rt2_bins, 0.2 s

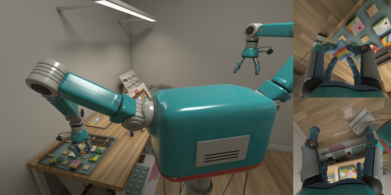R 279 -395 464, 0 0 -100, 0 100 0, 126, tips 0 -73 123, 72 0 123, 0 72 123, -72 0 123. L 190 555 126, -1 0 -100, 43 90 0, 37, tips 0 24 122, 27 0 123, 0 -26 122, -26 0 123. Base. Camera -515 307 654, 93 -13 -35, -15 -99 -4

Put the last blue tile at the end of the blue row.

0 126 128 128 128 128 128 0 128 128 128 128 128 128 128 128 128 128 128 128 127 128 128 128 128 128 210 128 128 128 128 128 128 128 128 128 128 128 128 132 128 127
